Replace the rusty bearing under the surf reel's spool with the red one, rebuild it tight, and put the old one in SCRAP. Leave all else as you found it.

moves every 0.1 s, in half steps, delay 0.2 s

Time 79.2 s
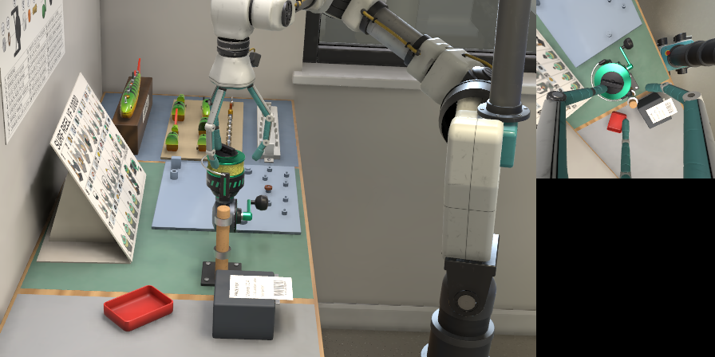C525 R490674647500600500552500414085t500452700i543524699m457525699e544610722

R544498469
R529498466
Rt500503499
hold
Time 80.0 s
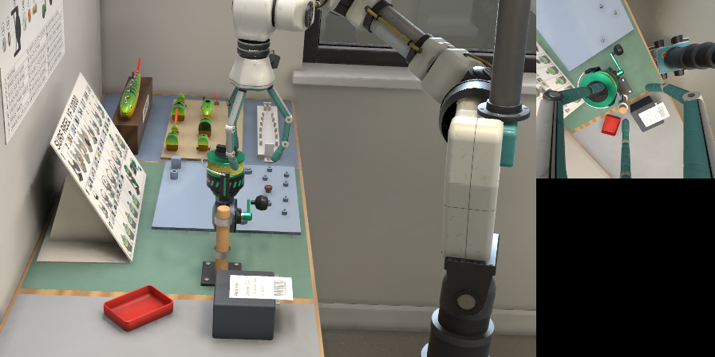C525 R499675645500600500551500414088t500448699i543524699m457525699e545609723

Rt500504500
R501498495
R497498479t500503500
R489498462t500503500e483494475
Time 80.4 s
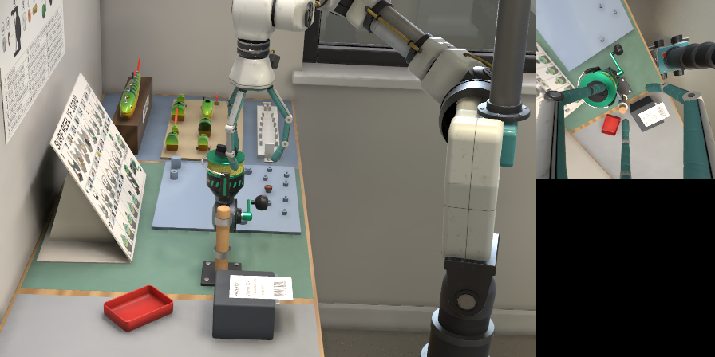C525 R499675645500600500551500414087t500450699i543524699m457525699e545609723

R472498461t500503501e476496468
R457498470e474502469
R449498493e484508484
R451500520t500498500
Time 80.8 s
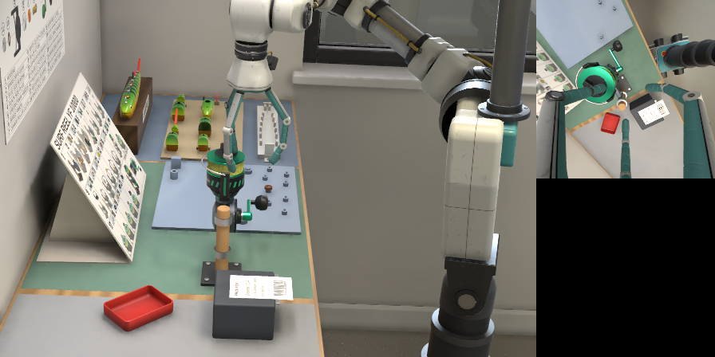C525 R495674640500600500551500414084t500454700i543524699m457525699e542608718

R471500541t500497500
R492500553t500495500
R520500549t500494500
R540500537t500495500
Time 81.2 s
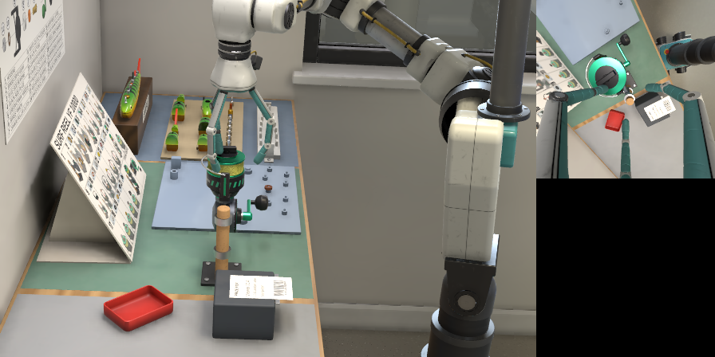C525 R489675644501600500551500414084t500454700i543524699m457525699e542610719

R553498510t500496500
R552498485e517490513
R539498468
R522498459
